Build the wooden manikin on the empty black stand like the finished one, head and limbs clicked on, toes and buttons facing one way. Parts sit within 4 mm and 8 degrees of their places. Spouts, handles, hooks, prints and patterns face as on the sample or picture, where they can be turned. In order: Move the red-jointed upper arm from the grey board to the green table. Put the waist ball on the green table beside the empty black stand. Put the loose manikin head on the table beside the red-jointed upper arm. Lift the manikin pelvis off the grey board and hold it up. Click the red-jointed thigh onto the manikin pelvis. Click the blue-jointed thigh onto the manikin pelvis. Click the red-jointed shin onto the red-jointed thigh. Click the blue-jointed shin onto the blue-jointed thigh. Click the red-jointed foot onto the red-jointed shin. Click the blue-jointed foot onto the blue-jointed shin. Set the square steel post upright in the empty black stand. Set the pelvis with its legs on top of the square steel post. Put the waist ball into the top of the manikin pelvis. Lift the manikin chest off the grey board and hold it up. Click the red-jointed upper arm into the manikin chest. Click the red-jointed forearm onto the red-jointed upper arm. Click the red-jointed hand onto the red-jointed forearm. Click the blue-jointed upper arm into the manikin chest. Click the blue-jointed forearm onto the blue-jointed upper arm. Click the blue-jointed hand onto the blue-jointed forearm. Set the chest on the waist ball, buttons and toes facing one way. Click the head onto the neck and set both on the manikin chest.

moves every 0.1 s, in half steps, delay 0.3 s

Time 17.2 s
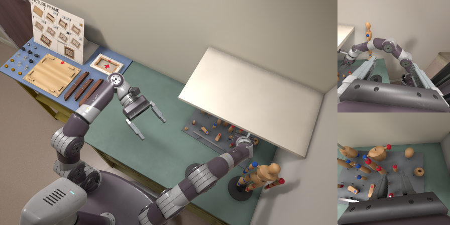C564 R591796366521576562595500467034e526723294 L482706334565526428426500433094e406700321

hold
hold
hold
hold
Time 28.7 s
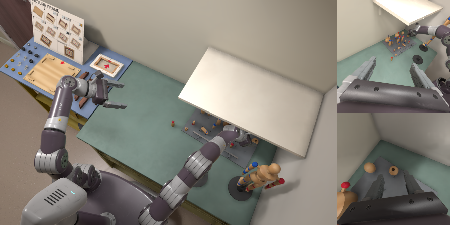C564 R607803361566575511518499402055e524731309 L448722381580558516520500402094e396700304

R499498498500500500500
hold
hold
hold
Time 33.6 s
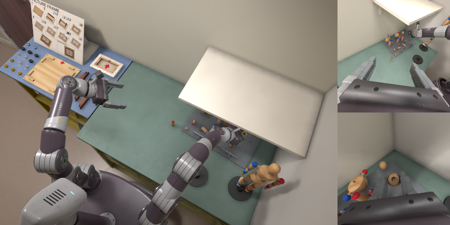C564 R592790364577558527539490408036e511717303 L447722381580558516520500402094e396700304

R392536488498474513500e467480478
R393538482496476514500 L499498498
R395540477494478515500
R399542472493478516500
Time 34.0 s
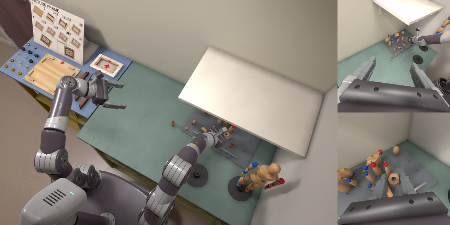C564 R569794364568561541557492418036e502711298 L447722381580558516520500402094e396700304

R402544468493480516500
R412544470493482516500
R422542473493486513500
R448532481496492509500
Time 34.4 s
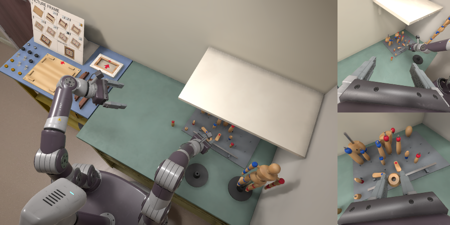C564 R548802359555568549570496428036e496708293 L447722381580558516520500402094e396700304

R472524491496496505500
R489512497
hold
hold
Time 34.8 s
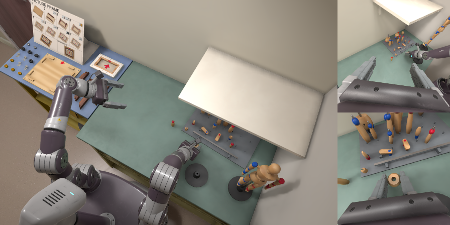C564 R531810354544574551577499436036e492708292 L447722381580558516520500402094e396700304

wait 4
R502500499 L499498498
hold
hold
hold
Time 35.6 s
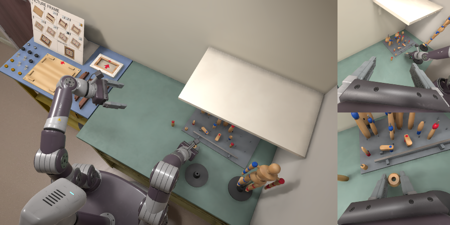C564 R531812354543575550577499436036e492708292 L447722381580558516520500402094e396700304

R499506498
R499512498
R499516498
R500518500
R499520498
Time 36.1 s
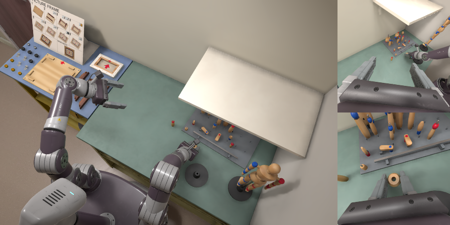C564 R531813354543575550577499436036e493709293 L447722381580558516520500402094e396700304

R499520498
R499514498
R501510497
R501510497
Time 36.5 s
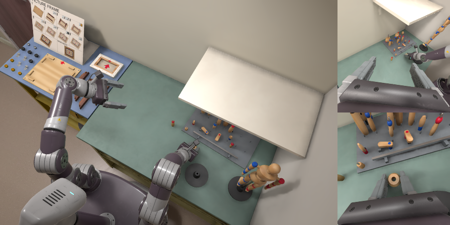C564 R531816354543575550577499436036e494711296 L447722381580558516520500402094e396700304

hold
hold
R501510497499500503519
hold
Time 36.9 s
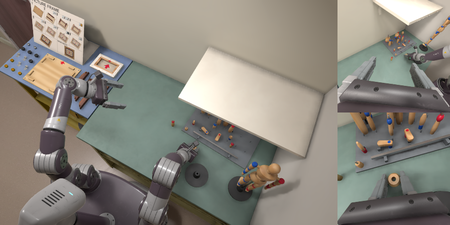C564 R531818354544574551577499436036e494712297 L447722381580558516520500402094e396700304

hold
R500500500
R494490494
R486476483
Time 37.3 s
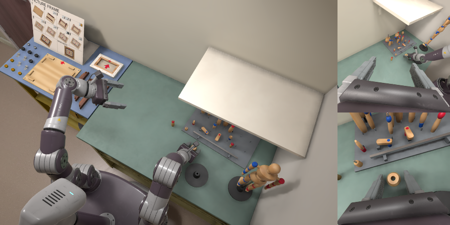C564 R531819354543575551577500436055e495713297 L447722381580558516520500402094e396700304

R485460465494496501500
R497454446483492507500
R524454457481490511500
R561456493488490511500
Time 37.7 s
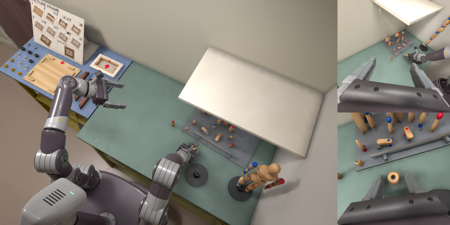C564 R530817352543575551577500436055e493711295 L447722381580558516520500402094e396700304

R589460523494490510500
R601464537501492506500
R605466539505494502500
R605466539509496500500
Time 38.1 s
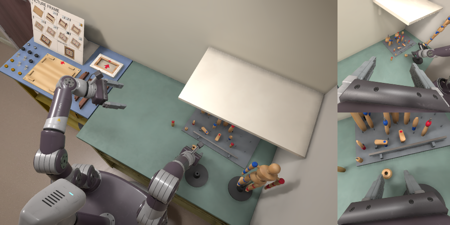C564 R534807346535582546581499441055e493705284 L447722380580558516520500402094e396700304

R605470539510498497500
R608472537512498493500
R611476534514498492500
R611480529514498492500
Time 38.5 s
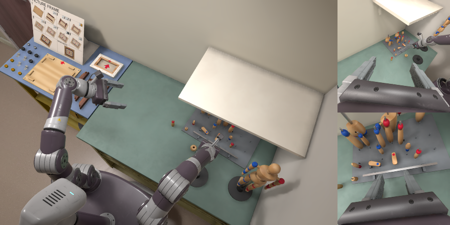C564 R555801354529582549584503446055e501710286 L447722381580558516520500402094e396700304

R611484529513498490500
R613490528514498488500
R613500528513498486500
R610510532513500486500
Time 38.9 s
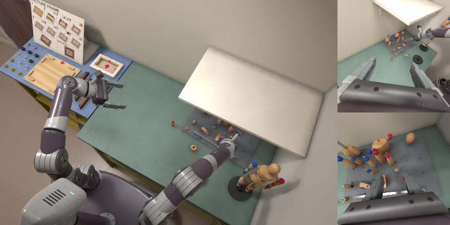C564 R578797361531577556585505448055e514718290 L447722381580558516520500402094e396700304

R597524537511500487500
R573536544507500489500
R547538542505500493500
R521528534504500495500
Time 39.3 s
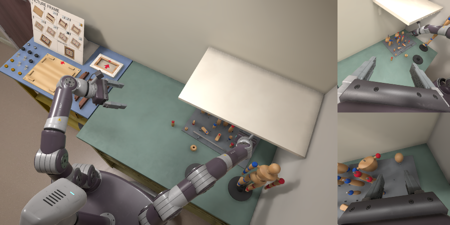C564 R601797368535569563586502450055e528730295 L447722381580558516520500402094e396700304

R506514519
R500504509
hold
hold
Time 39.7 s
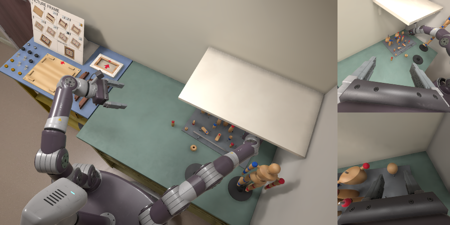C564 R612805376537566565587500450055e536744301 L448722381580558516520500402094e396700304

hold
hold
hold
hold
R497496499
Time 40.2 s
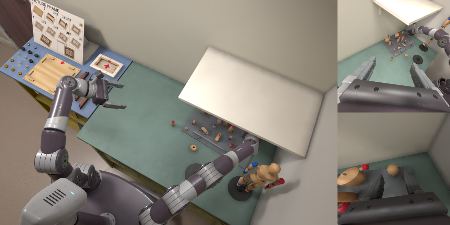C564 R613806377538565566587500450055e537745301 L448722381580558516520500402094e396700304

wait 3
R503506510
R508516523
R513524532
R515526531
R513524527
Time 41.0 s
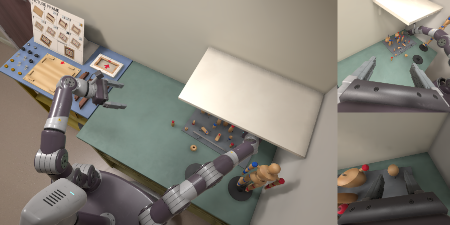C564 R613807379538565566587500450055e537746302 L447722381580558516520500402094e396700304

R511520524
R508514518
R505510513
R504504507
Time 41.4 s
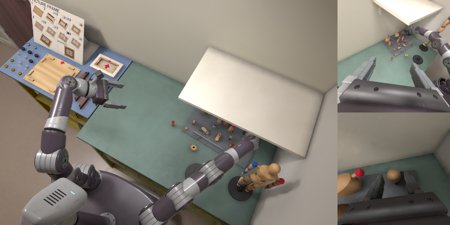C564 R616812385538565566587500450055e540756306 L448722381580558516520500402094e396700304

hold
hold
hold
hold
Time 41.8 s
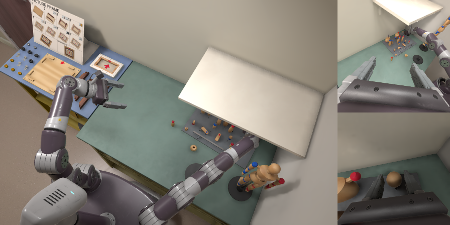C564 R618815387538565566587500450055e542763308 L448722381580558516520500402094e396700304

R497496499502500499460
R497496499502500499460
R497498499500500500460
R498498497500500500490
R497496499500500500490
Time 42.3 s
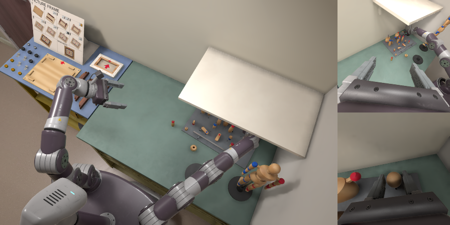C564 R618814387538564566587500450036e541762308 L448722381580558516520500402094e396700304

R497484499500500500490
R497472499
R499460498
R497458499
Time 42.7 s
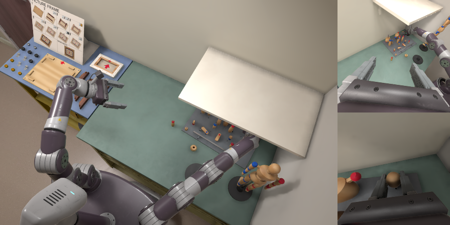C564 R618814387538565566587500450035e541762308 L448722381580558516520500402094e396700304

R497462499
R497470499
hold
hold
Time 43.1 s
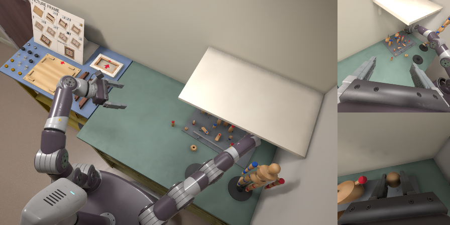C564 R618807388538565566587500450035e541759308 L448722381580558516520500402094e396700304

hold
hold
R496474498
R495448496502498499500
R485422494505492497500
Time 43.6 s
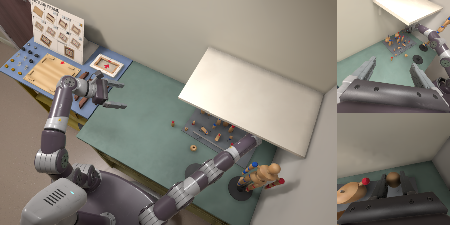C564 R618805388538565566587500450035e541758308 L448722381580558516520500402094e396700304

R470412496509486495500
R440426516512486498500
R415450537516490500500
R397474549514496504500
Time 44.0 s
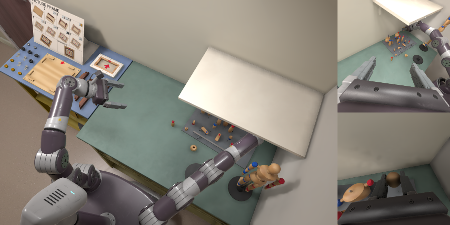C564 R617796387537563568588500452035e540752307 L448722381580558516520500402094e396700304

R393490547510500506500
R389502540505502509500
R387508532501504511500
R386514526499506510500
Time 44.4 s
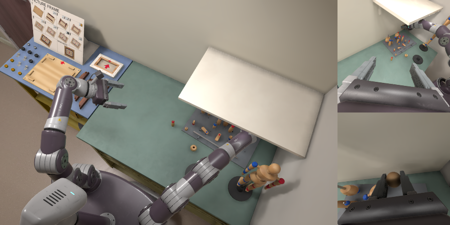C564 R602785393533556576591504458035e531738305 L448722381580558516520500402094e396700304

R385520519496506509500
R385522512493508508500
R388524506492508507500
R394524500491508505500
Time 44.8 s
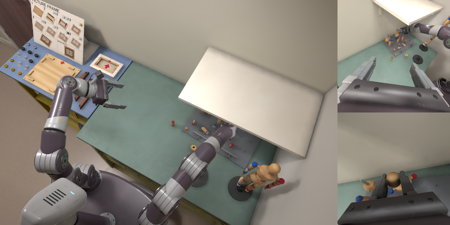C564 R579786401532556576589510455035e518730307 L448722381580558516520500402094e396700304

R402524498491508505500
R403524495491508505500
R403526491490508503500
R403526486489510501500
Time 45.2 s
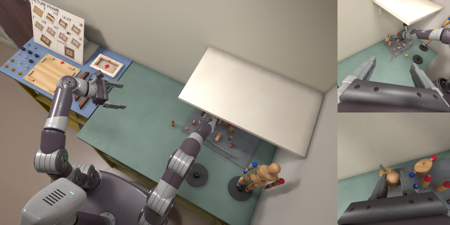C564 R556791402534561571585511449035e506723308 L447722381580558516520500402094e396700304

R396528483487512501500
R393526485487512498500
R388524490491514496500
R390522500492518493500
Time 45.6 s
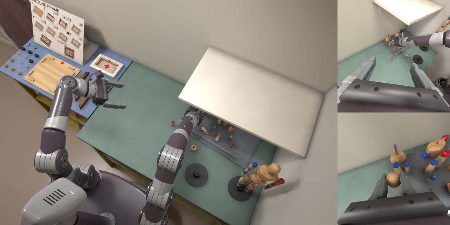C564 R536796401538566565582509443035e496716310 L447722381580558516520500402094e396700304

R394518516495520491500
R403520532500520491500
R423528543503518494500
R449534545505514497500
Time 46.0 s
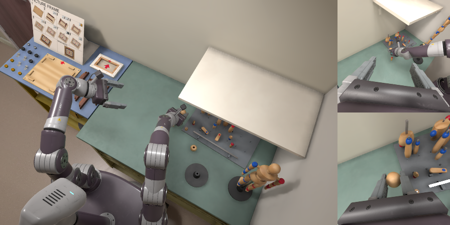C564 R514801399547569555575502434035e483717314 L447722381580558516520500402094e396700304

R476530530506508499500
R492520514
R499508503
hold
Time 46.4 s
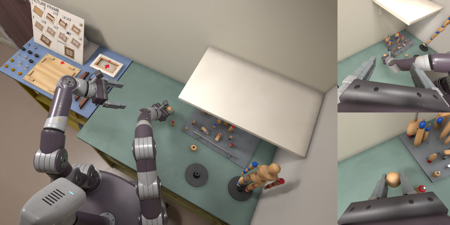C564 R497808408558566548565499424035e470729325 L447722381580558516520500402094e396700304

R502498499500500500500
hold
hold
hold
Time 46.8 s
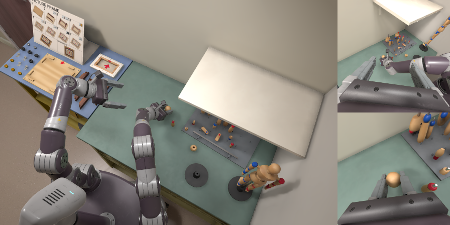C564 R496810409558565549565500424035e470730326 L447722381580558516520500402094e396700304

hold
hold
R502498496
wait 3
R501504497
